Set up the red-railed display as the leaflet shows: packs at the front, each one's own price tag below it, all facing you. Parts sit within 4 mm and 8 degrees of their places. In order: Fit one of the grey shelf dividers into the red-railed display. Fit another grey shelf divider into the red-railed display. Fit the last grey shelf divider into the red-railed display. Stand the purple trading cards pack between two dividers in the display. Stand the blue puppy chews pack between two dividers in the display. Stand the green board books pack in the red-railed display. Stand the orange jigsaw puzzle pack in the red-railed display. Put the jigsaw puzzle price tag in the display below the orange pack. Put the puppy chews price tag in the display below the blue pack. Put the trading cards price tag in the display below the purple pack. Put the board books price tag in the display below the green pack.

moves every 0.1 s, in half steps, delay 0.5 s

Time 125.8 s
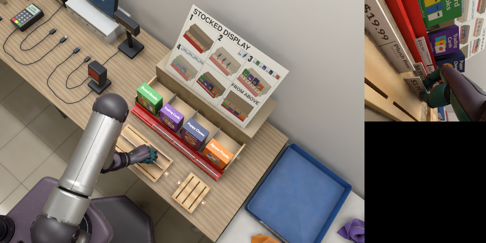C569 R484821325557579477562477575000t515539624i523552625m506554625r490540563l479539557e458701333

R462462619499498492500e464478504
R460470622498498490500e467492507
R462476621498498490500r500501499l500501499
R463484613499496492500
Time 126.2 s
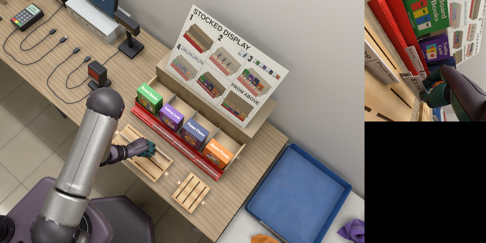C569 R482810331558578477561476575000t515539624i523553625m506554625r490540560l479540554e456690332

R465492603499496494500
R474512579501498494500r499501499l500501499
R482532553
R490550528
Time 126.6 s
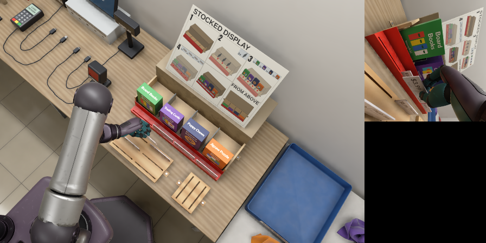C569 R476804352562575477559474576000t515539624i523553625m506554625r490541557l478540552e449685332

R496552513
R498538502500498500500
R500520498
hold
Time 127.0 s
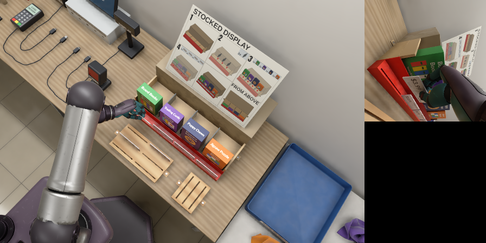C569 R470802370566572477557472578000t515539624i523553625m506554625r490542557l478542551e443688335

hold
hold
hold
hold
